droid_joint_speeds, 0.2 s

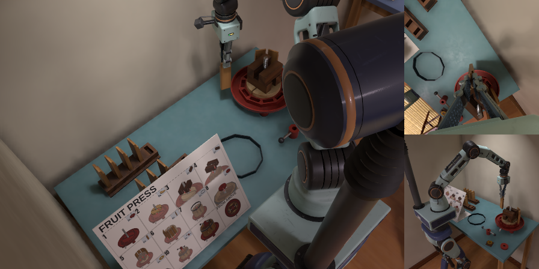R joints 37 42 25 85 -19 58 -76, 560 -191 1011, 0 2 -100, 93 -37 0, 8. Torso joints 423. Base. Camera -132 437 1919, 47 -33 -82, -66 -75 -7

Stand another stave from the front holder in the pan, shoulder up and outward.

[0.26, 0.54, 0.11, -0.93, -0.22, 0.44, -1.27, 1.00, 0.000, 0.000, 0.000, 0.00]
